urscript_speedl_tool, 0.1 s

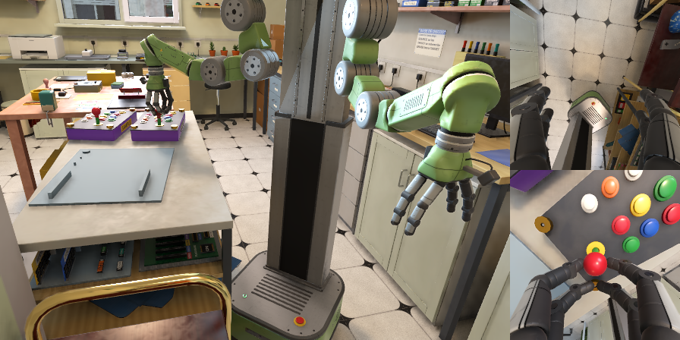R -373 378 1399, 6 100 -3, 46 0 89, 28, tips 18 -21 146, 18 23 146, -18 10 142, -18 -9 142. L 365 355 588, 0 100 0, -93 0 -37, 126, tips 18 74 147, 18 -74 147, -18 -74 147, -18 74 147. Base. Camera 494, 1 41 91, 100 -3 0

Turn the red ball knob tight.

speedl(in_tool([0.000, 0.000, 0.000, 0.01, -0.01, 0.17]), a=5) # right
rq_move(232) # right
set_thumb([0.000, 0.043, -0.042]) # right
set_index([0.000, -0.042, -0.066]) # right
set_middle([0.000, -0.031, -0.034]) # right
set_ring([0.000, 0.035, -0.034]) # right
speedl(in_tool([-0.002, 0.003, -0.001, 0.00, 0.00, 0.00]), a=5) # left
rq_move(0) # left
set_thumb([0.000, 0.000, 0.000]) # left
set_index([0.000, 0.000, 0.000]) # left
set_middle([0.000, 0.000, 0.000]) # left
set_ring([0.000, 0.000, 0.000]) # left
set_base([0.000, 0.000, 0.00])
